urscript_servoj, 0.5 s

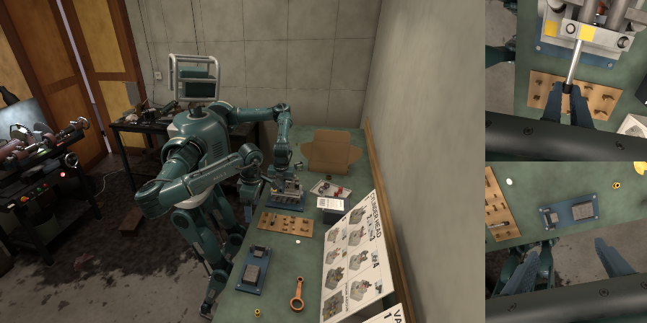R joints 130 77 -110 115 107 -104 39, 359 -361 283, -1 1 -100, -2 -100 -1, 80. L joints 95 10 -100 96 94 -80 -6, 402 -29 128, 0 0 -100, 100 -1 0, 12. Torso joints 449. Base. Camera 552 -1034 882, -26 82 -51, 96 27 -6
servoj([2.2660, 1.3437, -1.9177, 2.0036, 1.8643, -1.8137, 0.6873]) # right
rq_move(69) # right
servoj([1.6574, 0.1773, -1.7528, 1.6781, 1.6400, -1.3965, -0.0984]) # left
rq_move(226) # left
set_torso([0.449])
set_base([0.000, 0.000, 0.0000])

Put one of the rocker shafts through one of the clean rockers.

servoj([1.6603, 0.2959, -1.7580, 1.7711, 1.6251, -1.3976, -0.1227]) # left
rq_move(255) # left
set_base([0.000, 0.000, -0.0001])
